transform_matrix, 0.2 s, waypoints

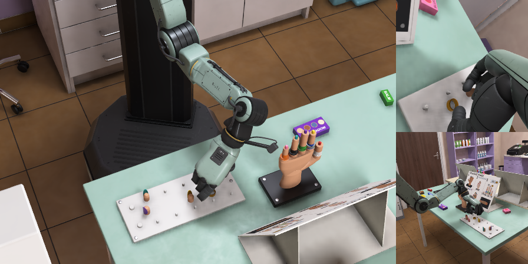R 589 286 40, -9 -15 -98, 87 -50 0, 18, tips 23 30 128, 23 82 130, 8 52 90, -13 48 80. Base. Camera 1562 367 1562, -60 -8 -79, -14 99 1
matrix: 0.492 0.866 -0.087 0.589 0.853 -0.499 -0.151 0.286 -0.174 0.000 -0.985 0.040; gripper: 0.018; thumb: 0.023 0.030 0.128; index: 0.023 0.082 0.130; middle: 0.008 0.052 0.090; ring: -0.013 0.048 0.080
base: 0.000 0.000 0.000

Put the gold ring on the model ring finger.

matrix: 0.491 0.867 -0.085 0.587 0.854 -0.499 -0.149 0.284 -0.171 0.000 -0.985 0.022; gripper: 0.017; thumb: 0.022 0.030 0.129; index: 0.022 0.082 0.130; middle: 0.008 0.053 0.091
base: 0.000 0.000 -0.001
